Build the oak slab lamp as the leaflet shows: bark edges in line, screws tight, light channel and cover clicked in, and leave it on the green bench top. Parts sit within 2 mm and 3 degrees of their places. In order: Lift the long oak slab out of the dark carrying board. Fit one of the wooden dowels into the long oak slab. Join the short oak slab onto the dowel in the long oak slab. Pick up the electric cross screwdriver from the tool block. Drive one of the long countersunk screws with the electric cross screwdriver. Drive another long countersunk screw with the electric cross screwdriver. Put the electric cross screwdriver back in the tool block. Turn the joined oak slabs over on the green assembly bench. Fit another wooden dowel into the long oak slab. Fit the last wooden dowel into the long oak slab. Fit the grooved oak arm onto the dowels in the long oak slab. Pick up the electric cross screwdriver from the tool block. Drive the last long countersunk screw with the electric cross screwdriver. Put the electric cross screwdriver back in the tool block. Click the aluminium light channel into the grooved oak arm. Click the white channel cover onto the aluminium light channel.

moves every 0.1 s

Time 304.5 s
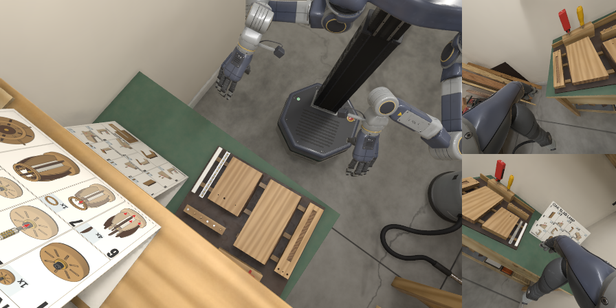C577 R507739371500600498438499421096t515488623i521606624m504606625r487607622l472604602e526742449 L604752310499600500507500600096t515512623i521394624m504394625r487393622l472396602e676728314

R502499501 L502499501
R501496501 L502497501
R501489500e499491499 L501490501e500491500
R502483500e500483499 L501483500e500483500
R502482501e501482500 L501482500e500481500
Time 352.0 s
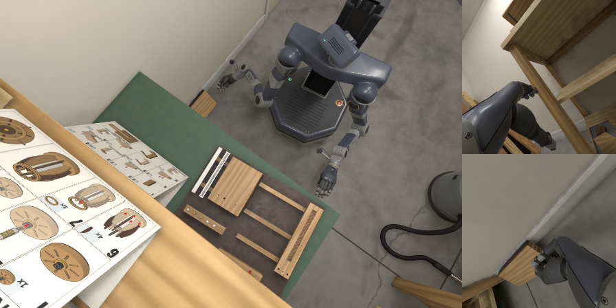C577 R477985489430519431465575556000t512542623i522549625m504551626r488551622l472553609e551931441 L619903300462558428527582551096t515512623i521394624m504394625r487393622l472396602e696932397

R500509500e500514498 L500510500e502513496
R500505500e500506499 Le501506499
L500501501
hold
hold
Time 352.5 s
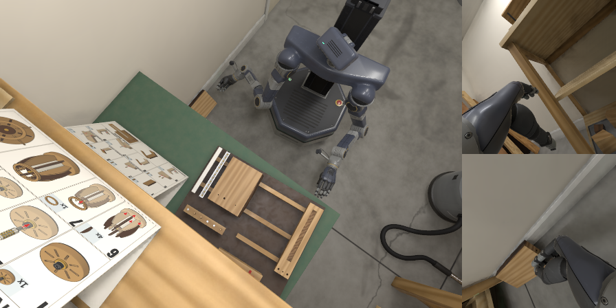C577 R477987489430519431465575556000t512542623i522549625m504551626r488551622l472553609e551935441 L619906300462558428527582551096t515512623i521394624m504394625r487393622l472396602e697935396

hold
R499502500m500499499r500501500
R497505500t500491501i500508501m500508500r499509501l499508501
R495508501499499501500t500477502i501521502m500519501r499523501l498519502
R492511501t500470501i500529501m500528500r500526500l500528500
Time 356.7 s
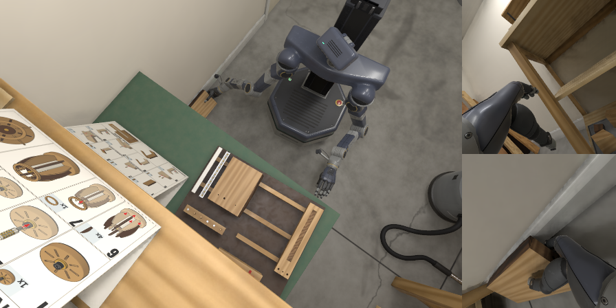C577 R450999476433513427459575551046t515516624i521577625m504577625r488578622l473581609e536931460 L619906300462558428527582551096t515512623i521394624m504394625r487393622l472396602e697935396

Rt500504500i500495500m500495500r500495500l500496500
Rt500504500i500495500m500495500r500495500l500496500
Rt500504500i500495500m500495500r500495500l500496500
Rt500504500i500495500m500495500r500495500l500496500
Rt500504500i500495500m500495500r500495500l500496500
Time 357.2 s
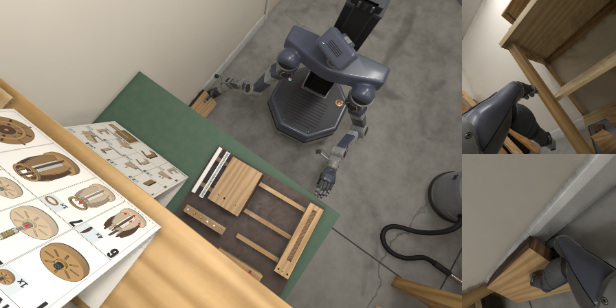C577 R450999476433513427459575551033t515521625i521569625m504569625r488570622l473574609e536931460 L619906300462558428527582551096t515512623i521394624m504394625r487393622l472396602e697935396

Rt500505500i500495500m500495500r500495500l500496500
Rt500499500i500495500m500495500r500495500l500495500
Rt500499500i500495500m500495500r500495500l500495500
Ri500495500m500495500r500495500l500495500
Ri500494500m500495500r500495500l500495500
Rt500509498i500496498m500498499r500498499l500491500
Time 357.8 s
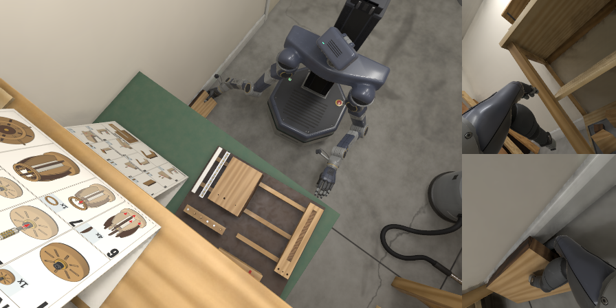C577 R450999476433513427459575551027t515520625i521562626m504562626r488563622l473566609e536931460 L619906300462558428527582551096t515512623i521394624m504394625r487393622l472396602e697935396

Rt502526493i499489496m500495497r500496499
Rt504540485i499482492m500492495r500495498 L501499500
Rt505543482i499479491m500490495l501496499
Ri499478491m501489496r501494498l501495499
hold
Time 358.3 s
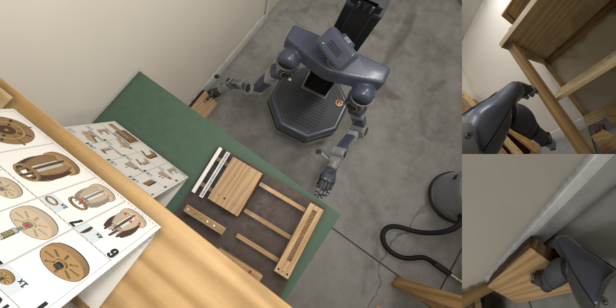C577 R451999476434513426458575551022t515524624i521561625m503561625r487562622l472562610e536931460 L619906300462558428527582551096t515512623i521394624m504394625r487393622l472396602e697935396

hold
Rl502495499
hold
R499498500
R500496500501500499500
R501493499502499499500
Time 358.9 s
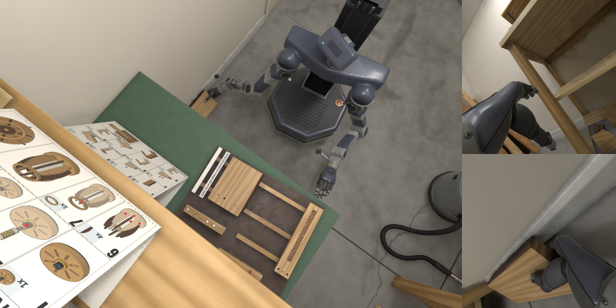C577 R451999476434514426458574552022t515524624i518561625m504561625r487561622l471561610e536931459 L619906300462558428527582551096t515512623i521394624m504394625r487393622l472396602e697935396

R501490498503499498500
R501487497504498498500
R502485495505497498500t504541482i502476490m500488495l503496499
R503484495506496498500e507501480
R503482495506496499500
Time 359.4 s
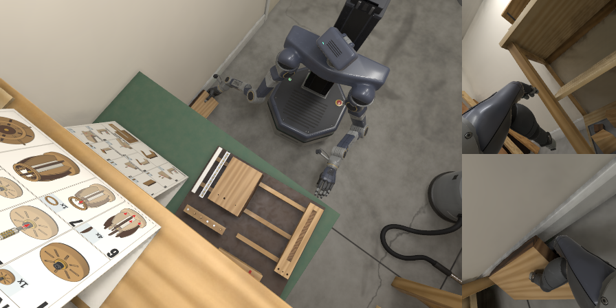C577 R452999473438523425458571557021t516525624i516562625m503561625r488559621l473558609e540932449 L619906300462558428527582551096t515512623i521394624m504394625r487393622l472396602e697935396

R503480494506496499500
R504479493507495498500t502540482i504474489l499500500
R505476492509494497500
R505473491510493497500
R505470491511492498500t500540482i501476489m501489495r500497499l500498499
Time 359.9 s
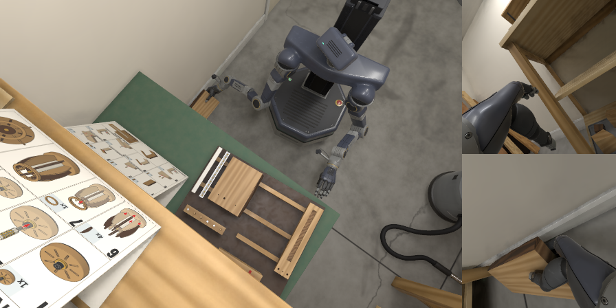C577 R455993469447540425456562565021t517525624i520562626m504561625r488559621l472558609e547933439 L619906300462558428527582551096t515512623i521394624m504394625r487393622l472396602e697935396

R505469490513492497500
R505469489514491497500e510498487
R504469489514490496500e507497489
R504470490514491496500t500540482i500476490l502499500e506498492
R503471489514491496500
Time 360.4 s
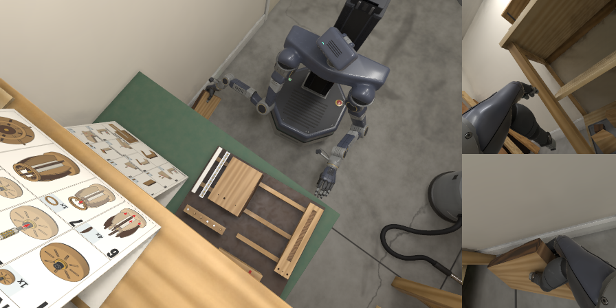C577 R458978463461563433449546573021t516525624i520562625m504561625r488559621l473557609e554933433 L619906300462558428527582551096t515512623i521394624m504394625r487393622l472396602e697935396

R503473489514490496500
R503475490514490496500
R502477491514491496500
R501479490514491496500
R501482490514491495500
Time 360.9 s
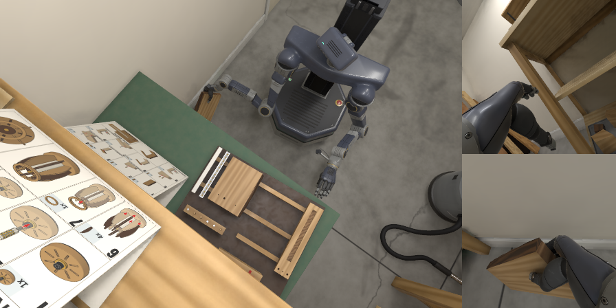C577 R459968458476582448440530574021t516525624i520562625m504561625r488559621l473558609e556932429 L619906300462558428527582551096t515512623i521394624m504394625r487393622l472396602e697935396

R501484491514491495500
R500485492515491496500
R500486492515491496500t499540482i500477491
R500488492515491496500
R499490492515491495500
